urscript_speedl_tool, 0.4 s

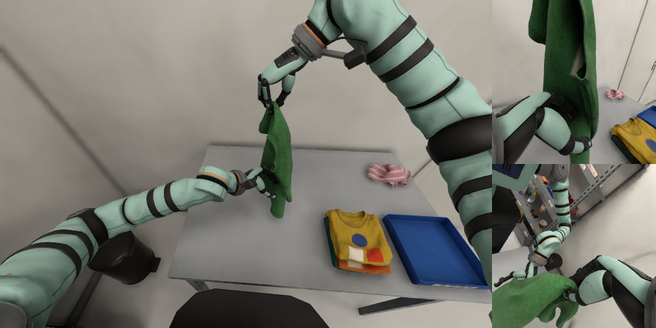R 58 208 365, 1 99 14, -99 3 -14, 0, tips 13 33 105, 19 42 105, 3 40 105. L 81 438 316, 75 64 -16, -20 0 -98, 39, tips 13 -13 104, 17 -65 105, 3 -65 105. Base. Camera 673, 0 73 68, 100 0 0

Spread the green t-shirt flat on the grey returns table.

speedl(in_tool([0.000, 0.000, 0.000, 0.00, 0.00, 0.00]), a=5) # right
rq_move(254) # right
set_thumb([0.000, 0.000, 0.000]) # right
set_index([0.000, 0.000, 0.000]) # right
set_middle([0.000, 0.000, 0.000]) # right
speedl(in_tool([0.000, 0.000, 0.000, 0.00, 0.00, 0.00]), a=5) # left
rq_move(131) # left
set_thumb([0.000, 0.000, 0.000]) # left
set_index([0.000, 0.000, 0.000]) # left
set_middle([0.000, 0.000, 0.000]) # left
set_base([0.000, 0.000, 0.000])
